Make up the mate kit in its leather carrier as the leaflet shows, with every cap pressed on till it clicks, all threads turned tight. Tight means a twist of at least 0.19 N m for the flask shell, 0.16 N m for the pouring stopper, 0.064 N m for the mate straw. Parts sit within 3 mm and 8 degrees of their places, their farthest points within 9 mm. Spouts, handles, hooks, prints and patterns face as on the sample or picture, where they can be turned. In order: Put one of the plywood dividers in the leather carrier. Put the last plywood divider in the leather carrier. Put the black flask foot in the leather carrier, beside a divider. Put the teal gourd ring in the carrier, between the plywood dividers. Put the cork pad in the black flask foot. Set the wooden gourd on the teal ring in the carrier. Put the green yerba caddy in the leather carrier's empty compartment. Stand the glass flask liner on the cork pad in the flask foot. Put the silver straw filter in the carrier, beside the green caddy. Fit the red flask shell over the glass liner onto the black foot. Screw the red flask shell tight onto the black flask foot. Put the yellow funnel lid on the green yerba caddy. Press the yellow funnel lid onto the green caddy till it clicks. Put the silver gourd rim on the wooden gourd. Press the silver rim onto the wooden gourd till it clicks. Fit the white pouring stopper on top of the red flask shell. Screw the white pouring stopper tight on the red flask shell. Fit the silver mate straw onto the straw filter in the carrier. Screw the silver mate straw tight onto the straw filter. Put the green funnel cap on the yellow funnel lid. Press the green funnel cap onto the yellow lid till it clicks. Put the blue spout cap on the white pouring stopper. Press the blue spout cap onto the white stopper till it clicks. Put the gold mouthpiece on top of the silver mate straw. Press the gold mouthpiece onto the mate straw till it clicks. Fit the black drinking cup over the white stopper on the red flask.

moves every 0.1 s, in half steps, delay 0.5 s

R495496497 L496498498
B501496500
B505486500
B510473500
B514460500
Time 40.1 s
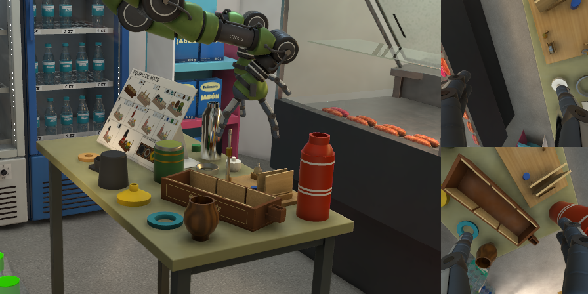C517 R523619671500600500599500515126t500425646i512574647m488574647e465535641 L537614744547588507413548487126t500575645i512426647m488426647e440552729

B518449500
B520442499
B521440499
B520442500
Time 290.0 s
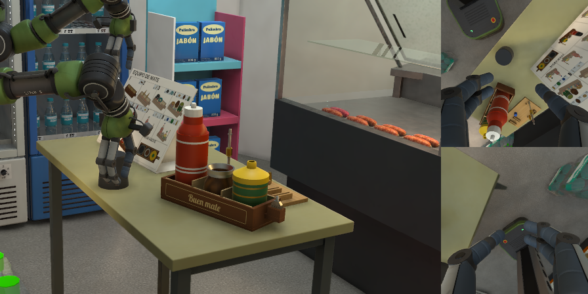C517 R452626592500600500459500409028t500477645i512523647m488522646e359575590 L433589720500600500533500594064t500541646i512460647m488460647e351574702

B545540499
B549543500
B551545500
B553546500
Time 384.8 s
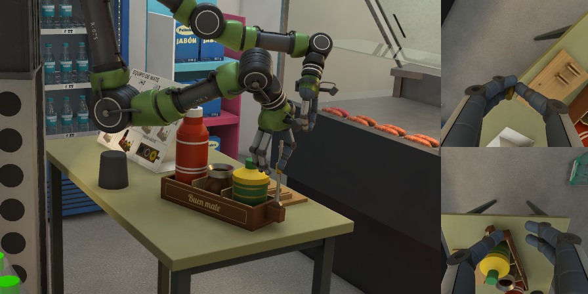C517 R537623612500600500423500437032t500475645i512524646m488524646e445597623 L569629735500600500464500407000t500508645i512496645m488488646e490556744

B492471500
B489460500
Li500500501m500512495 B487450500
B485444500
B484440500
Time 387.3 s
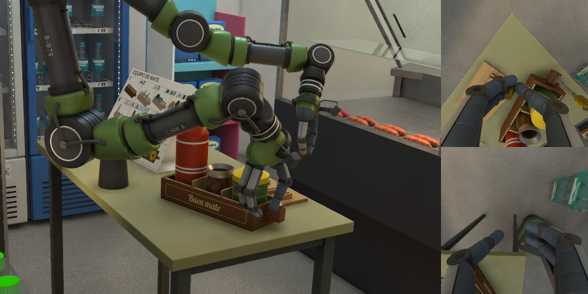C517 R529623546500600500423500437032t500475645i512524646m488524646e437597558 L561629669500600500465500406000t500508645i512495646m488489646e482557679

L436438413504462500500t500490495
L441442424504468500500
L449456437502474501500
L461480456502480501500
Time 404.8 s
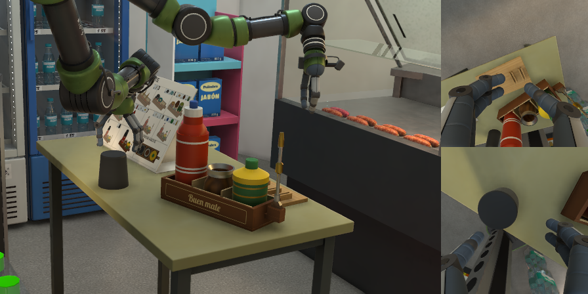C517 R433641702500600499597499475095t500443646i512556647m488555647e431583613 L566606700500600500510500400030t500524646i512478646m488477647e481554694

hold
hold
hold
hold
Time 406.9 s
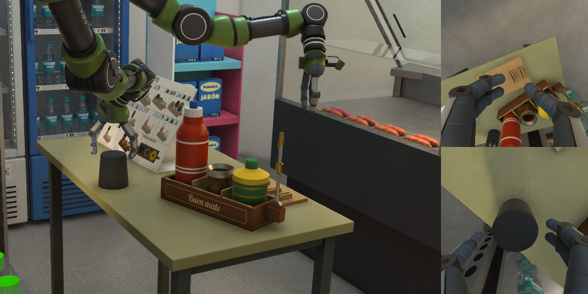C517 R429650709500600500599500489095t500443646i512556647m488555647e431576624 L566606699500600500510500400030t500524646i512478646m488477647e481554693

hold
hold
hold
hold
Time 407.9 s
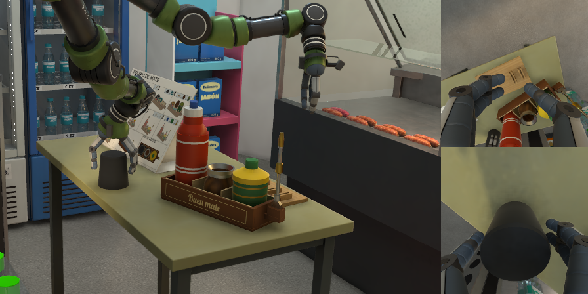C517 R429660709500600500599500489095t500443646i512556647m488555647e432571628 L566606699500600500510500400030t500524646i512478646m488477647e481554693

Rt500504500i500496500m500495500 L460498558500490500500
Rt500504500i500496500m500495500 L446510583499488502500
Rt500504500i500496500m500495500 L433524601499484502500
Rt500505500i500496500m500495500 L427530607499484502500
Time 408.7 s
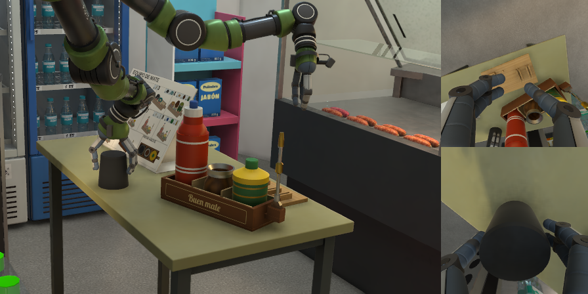C517 R429661709500600500599500489084t500449646i512551647m488549646e432572628 L560607710499600500516500401030t500524646i512478646m488477647e477558697

Rt500504500i500498500m500497500 L417528606500480500500
Rt500512499i500495500m500492500 L417526606500480500500
Rt500518498i500490499m500488499 L415524605501480503500
Rt500518498i500488499m500486499 L415522605502480501500
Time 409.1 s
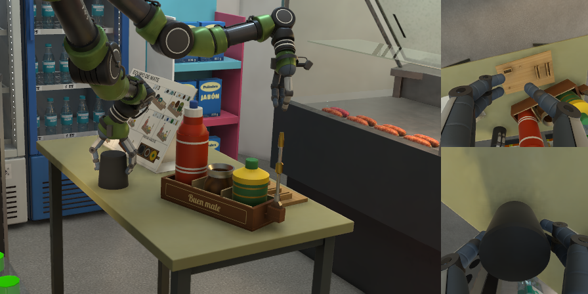C517 R429661709500600500599500489077t500452646i512547647m488546646e432572628 L549612726499600499525500403030t500524646i512478646m488477647e468565705

Rt500518498i500486499m500484499 L411522603502480501500
Ri500485499 L409520603500478500500
L408516602500478500500
R497494496 L408514602502478501500
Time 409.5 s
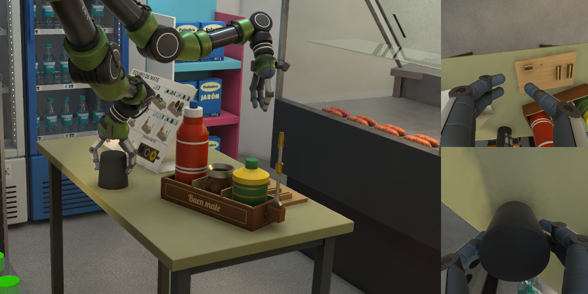C517 R429661709500600500599500489074t500454645i512545647m488545646e432572628 L534617748499600498537499407030t500524646i512478646m488477647e459570712

R497480496 L407514599502478501500
R500458496500504500500 L405514598502478501500
R512428495500514500500 L402512595503478499500
R524404492500524500500 L401514592503478499500
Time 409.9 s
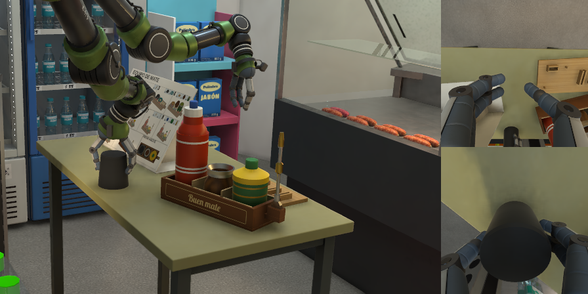C517 R429661709500600500599500489073t500455645i512545647m488545646e432572628 L519622766499600498548499412030t500524646i512478646m488477647e451571719

R538386490500534500500 L408516582503480499500
R549378486500538500500 L421520570503480499500
R556374485500540500500 L442522550503484499500
R562374483500540500500 L463522531502488501500
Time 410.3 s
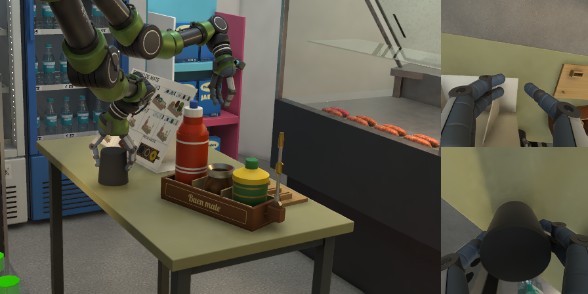C517 R429657709500600500599500488073t500455645i512545647m488545646e431574626 L503624783499600498559499419030t500524646i512478646m488477647e444571726

R562376482498540499500 L480514513502494501500
R566376479498540499500 L491506505
R567378477500540500500
R570382474500540500500
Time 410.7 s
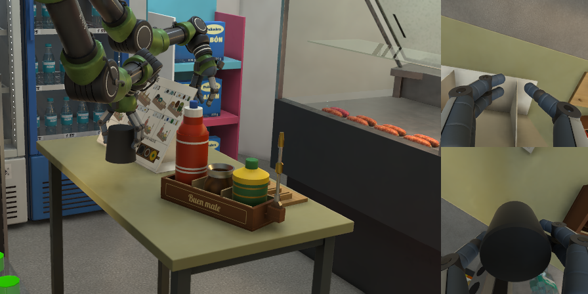C517 R436638708500600500595500469073t500455645i512545647m488545646e432580618 L488628798500600499569499427030t500524646i512478646m488477647e436569733

R574386472500540500500
R578390467498542499500
R583396463498542499500
R590404457500542500500
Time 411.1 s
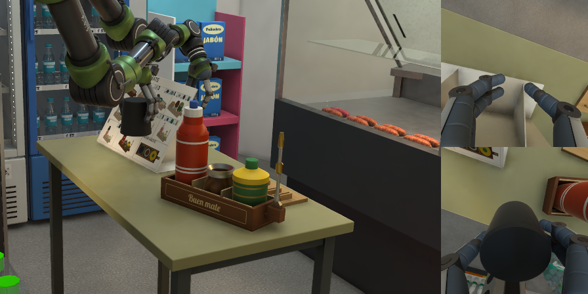C517 R447617705500600500585500447073t500455645i512545647m488545646e436581615 L485631801500600500571500430030t500524646i512478646m488477647e434568735

R597416452500542500500
R603434448500542500500
R599476448498542499500
R586518453499540497500
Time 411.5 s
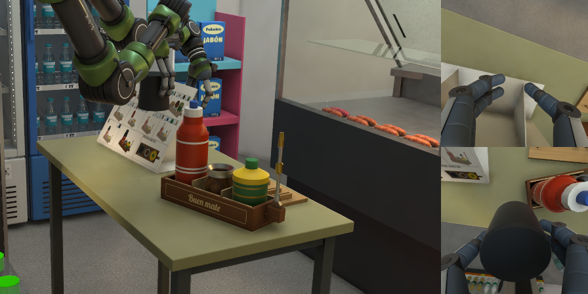C517 R460597700500600500570500428073t500455645i512545647m488545646e441580615 L485631801500600500571500430030t500524646i512478646m488477647e434568735

R556558467499528497500
R527574482501514498500
R505570494
R497552496
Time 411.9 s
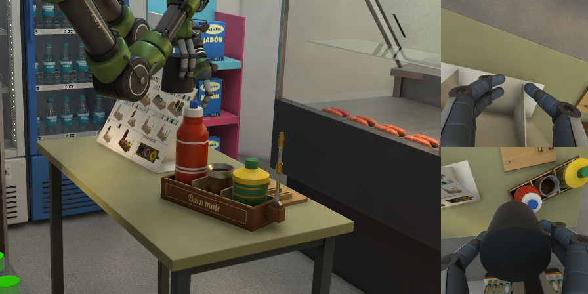C517 R477584692499600500550501413073t500455645i512545647m488545646e449577615 L485631801500600500571500430030t500524646i512478646m488477647e434568735

R496530498
R499512497500500500500
R499502497
hold
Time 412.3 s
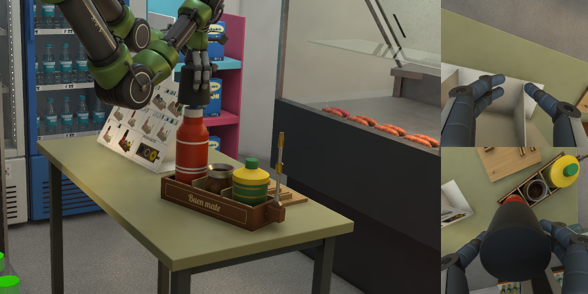C517 R487593688500600500536500407073t500455645i512545647m488545646e451580610 L485631801500600500571500430030t500524646i512478646m488477647e434568735

hold
R496504498
R496508498498500499500
R496514498
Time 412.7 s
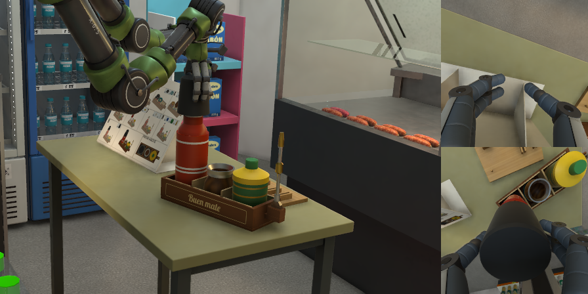C517 R487599688500600500536500407073t500455645i512545647m488545646e450582607 L485631801500600500571500430030t500524646i512478646m488477647e434568735

R496514498
R496520498
R499526497
R499538497
R499544497
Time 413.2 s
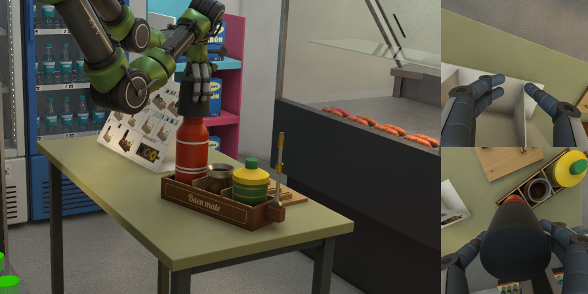C517 R487600688500600499536499407073t500455645i512545647m488545646e449582607 L485631801500600500571500430030t500524646i512478646m488477647e434568735

R497542496
R497532496
R499522497
R498514499
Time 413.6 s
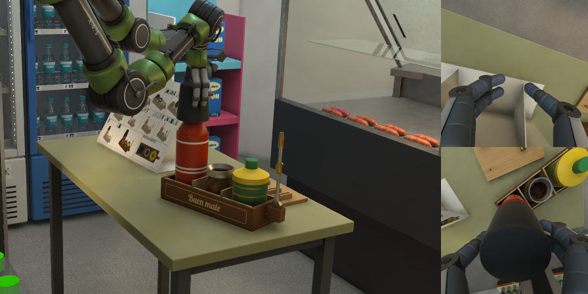C517 R487604688500600499535499407073t500455645i512545647m488545646e449583606 L485631801500600500571500430030t500524646i512478646m488477647e434568735

R498508499
hold
R497500496
hold
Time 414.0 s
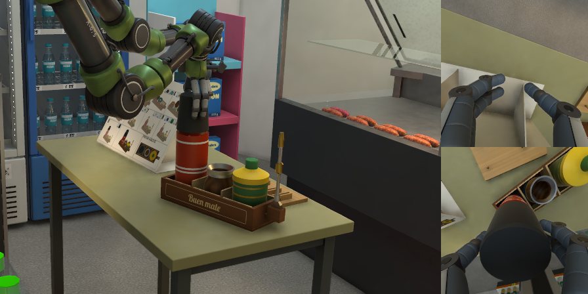C517 R487610688500600499535499407073t500455645i512545647m488545646e447585604 L485631801500600500571500430030t500524646i512478646m488477647e434568735

hold
R497508496t500523497i500482498m500480498
R497516496t500537491i500471494m500469494
R496524494t500546485i500463491m500461491
R496532494t500546485i500463491
R495538491
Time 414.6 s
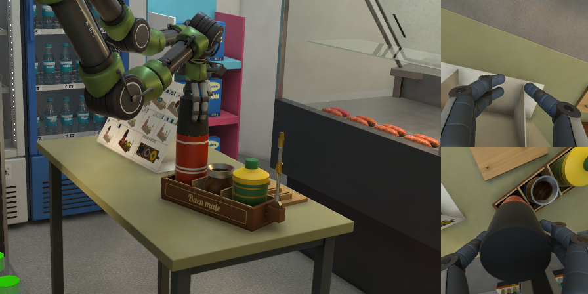C517 R487612688500600499536499407073t500455645i512545647m488545646e447585604 L485631801500600500571500430030t500524646i512478646m488477647e434568735

R495542491
R495544491i500462492
hold
R496544489
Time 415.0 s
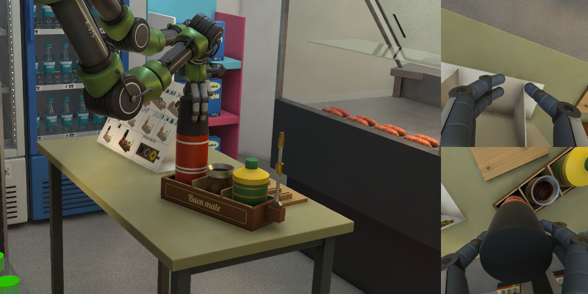C517 R486612688501600500535500407072t500456644i512545646m488545646e447585604 L485630801500600500571500430030t500524646i512478646m488477647e434568735

hold
R496546489
hold
hold
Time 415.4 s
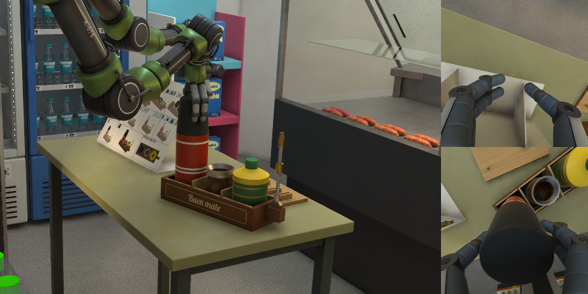C517 R486613688501600500535500406072t500457644i512545646m488546645e447585603 L484630800500600500571500430030t500524646i512478646m488477647e434567735

hold
R496548489
hold
R496550489
hold
R495552488
hold
hold
R503500499500500500500
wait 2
L499498497
hold
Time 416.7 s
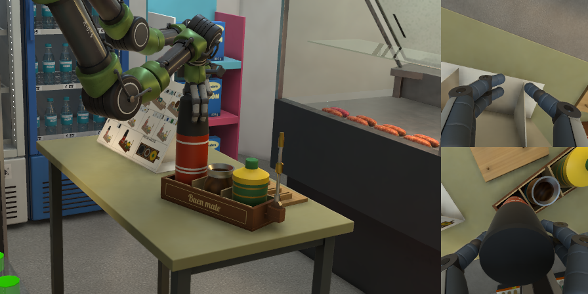C517 R486613688502600500535500406072t500457644i512545645m488546645e447585603 L484630800500600500571500430030t500524646i512478646m488477647e434567735

R497506496
R497506496
R498506495
R495506491501500503500
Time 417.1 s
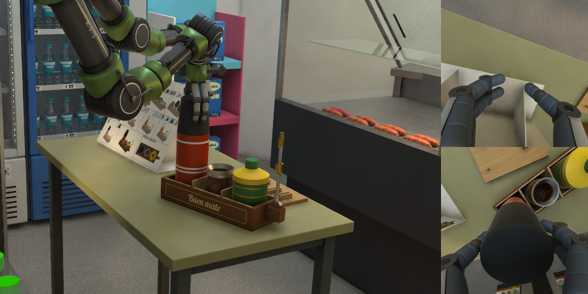C517 R487613689502600500535499406072t500457644i512545646m488546645e447585604 L485631801500600500571500430030t500524646i512478646m488477647e434568735

R495506488
R494506486
R495506488
R495506491499500502500
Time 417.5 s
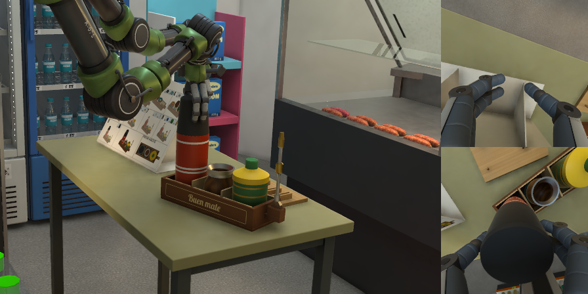C517 R487613688502600500535499406072t500457644i512545646m488546645e447585604 L485630801500600500571500430030t500524646i512478646m488477647e434568735

hold
hold
Rt500539490i500467495m500466495
Rt500517498i500486499m500486499
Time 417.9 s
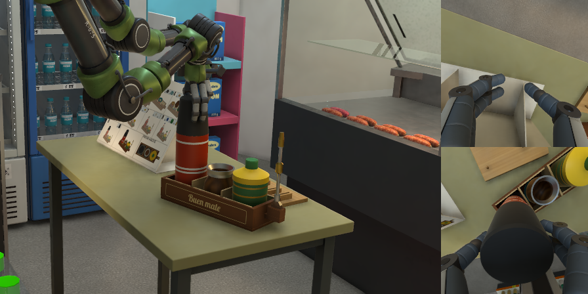C517 R486613687501600500536500407072t500457644i512545646m488546645e446586603 L485631801500600500571500430030t500524646i512478646m488477647e434568735

Rt500499500i500501500m500501500
Rt500498500i500502500m500502500
Rt500498500i500503500m500503500
R498504495t500498500i500504500m500504500
Rt500491501i500509501m500509501
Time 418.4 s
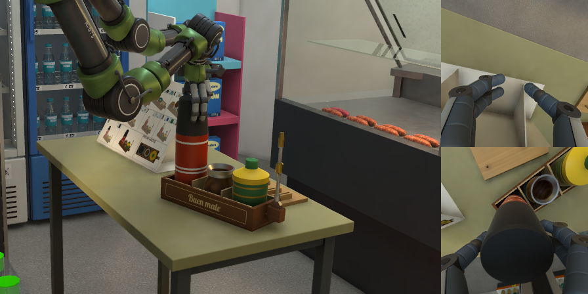C517 R486613687500600500536500407072t500456644i512545646m488546646e446586603 L485631801500600500571500430030t500524646i512478646m488477647e434568735

Rt500489502m500507501
Rt500490501
Rt500498501m500501500
Rt500502500
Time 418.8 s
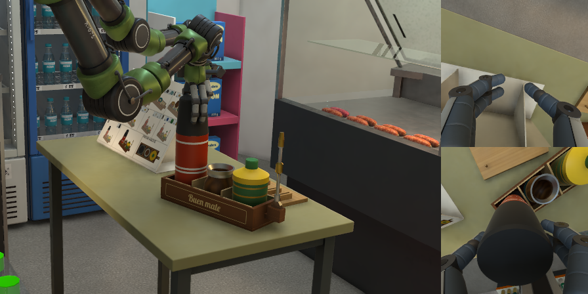C517 R486613687500600500536500407079t500452644i512548646m488548646e446586603 L485631801500600500571500430030t500524646i512478646m488477647e434568735

hold
Rt500502500
hold
hold
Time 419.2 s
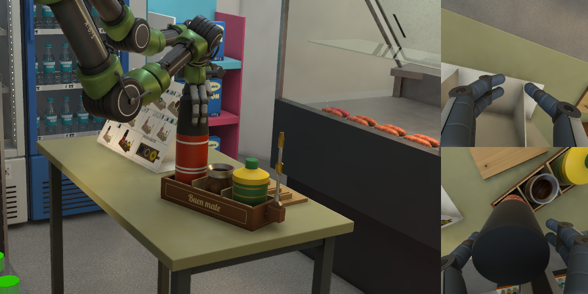C517 R486613687500600499535499407097t500442645i512556647m488556647e446586602 L485631801500600500571500430030t500524646i512478646m488477647e434568735

R499488497
R499474497
R499456497
R497444496
R497438496
R497438496
R499446497
R497458496
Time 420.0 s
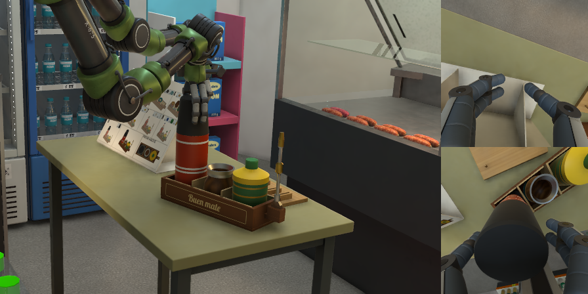C517 R486612687500600500535499407095t500443645i512556647m488556647e447586603 L485631801500600500571500430030t500524646i512478646m488477647e434568735

R497474496
hold
hold
hold
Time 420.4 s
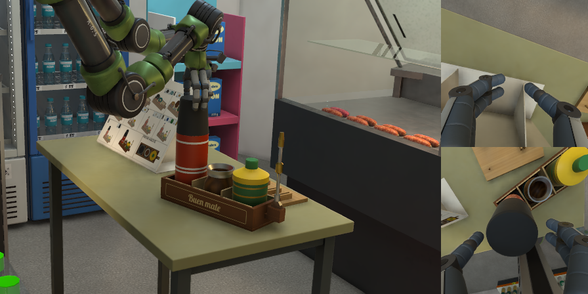C517 R486602687500600500535500407096t500443645i512556647m488556647e448584605 L485631801500600500571500430030t500524646i512478646m488477647e434568735

hold
hold
R487490496
R470482494
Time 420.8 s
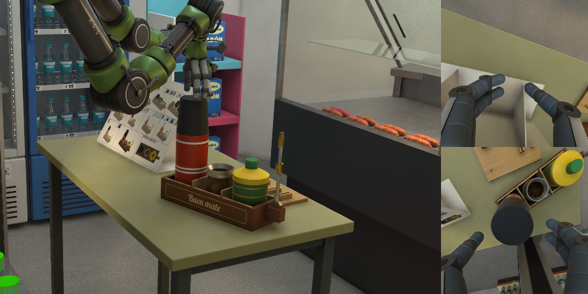C517 R486597686500600500535500406096t500443645i512556647m488556647e449582607 L485631801500600500571500430030t500524646i512478646m488477647e434568735

R436484489
R408494484
R385504479
R373504478
R370500479
R372494479
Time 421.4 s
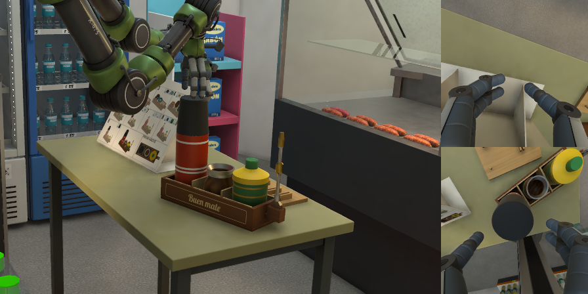C517 R483595686500600500535500406096t500443645i512556647m488556647e449583607 L485631801500600500571500430030t500524646i512478646m488477647e434568735

R384494481
R400496482
R428506487
R456514490
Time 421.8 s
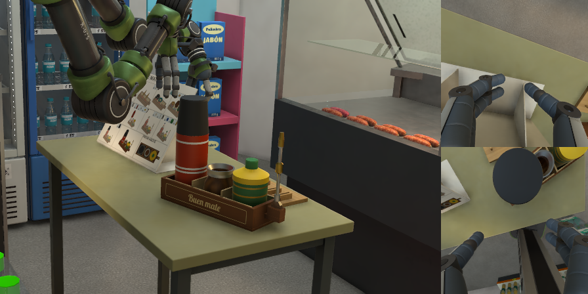C517 R464596683501600500535499407096t500443645i512556647m488556647e440587603 L485631801500600500571500430030t500524646i512478646m488477647e434568735

R478512494
R491508496
hold
hold
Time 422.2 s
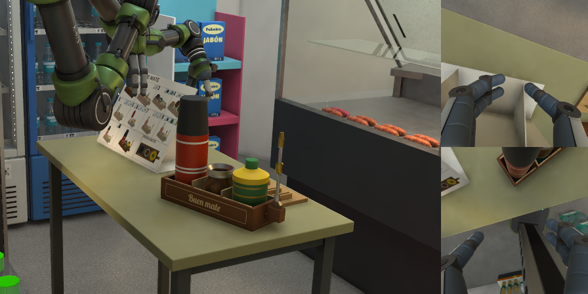C517 R445595680501600500535499406096t500443645i512556647m488556647e431591599 L485631801500600500571500430030t500524646i512478646m488477647e434568735

hold
hold
hold
hold
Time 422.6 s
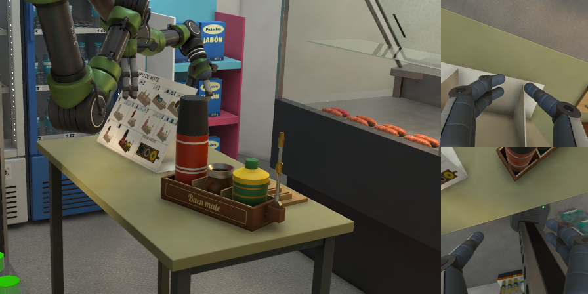C517 R442597680500600500535499406096t500443645i512556647m488556647e429592596 L485631801500600500571500430030t500524646i512478646m488477647e434568735

hold
hold
hold
hold
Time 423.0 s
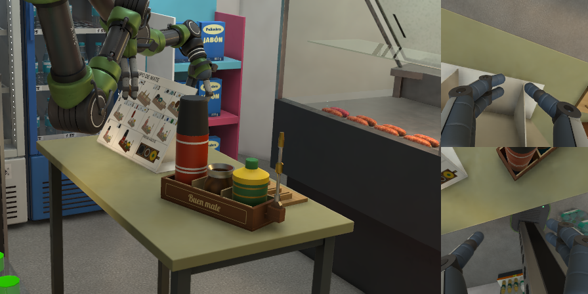C517 R442597680500600499535499407096t500443645i512556647m488556647e429592596 L485631801500600500571500430030t500524646i512478646m488477647e434568735

hold
hold
hold
hold
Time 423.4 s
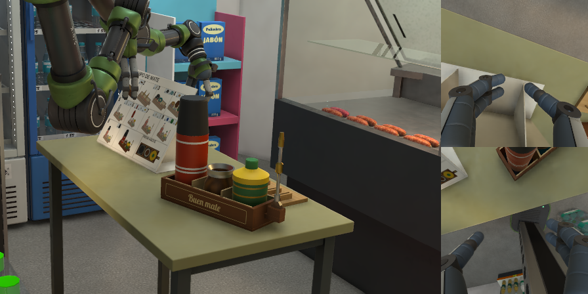C517 R442597680500600499535499407096t500443645i512556647m488556647e429592596 L485631801500600500571500430030t500524646i512478646m488477647e434568735

done
